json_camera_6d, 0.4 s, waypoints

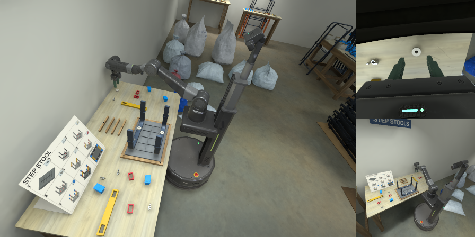R -550 -305 1621, -16 72 68, 12 -67 73, 50. Base. Camera 1047, 16 -71 -68
{"arm": {"position": [-0.550, -0.305, 1.621], "rotation": [-0.980, -0.200, -0.018, 0.123, -0.670, 0.732], "gripper": 0.050}, "base": [0.000, 0.000, 0.000]}

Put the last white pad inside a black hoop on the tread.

{"arm": {"position": [-0.558, -0.266, 1.660], "rotation": [-0.980, -0.200, -0.018, 0.123, -0.671, 0.731], "gripper": 0.050}, "base": [0.000, 0.000, 0.000]}
